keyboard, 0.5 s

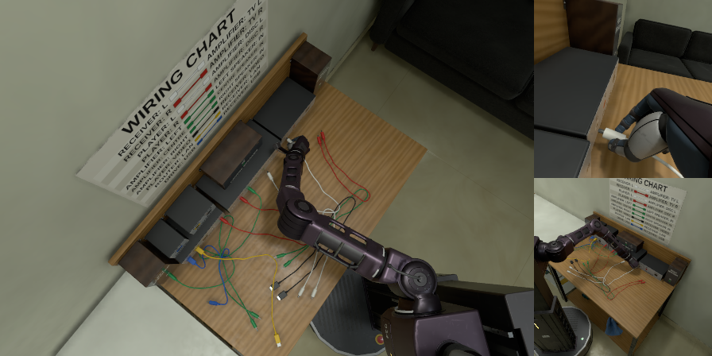R 90 1186 436, -33 87 38, 76 0 65, 3, tips 13 28 105, 13 49 106, 6 37 54, -8 35 49, -18 34 44. Base. Camera 1240, 0 97 24, 100 0 0

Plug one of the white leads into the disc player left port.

> d17 f11 w9 q9 x3 thumb 0 1 -1 ring 0 1 -1
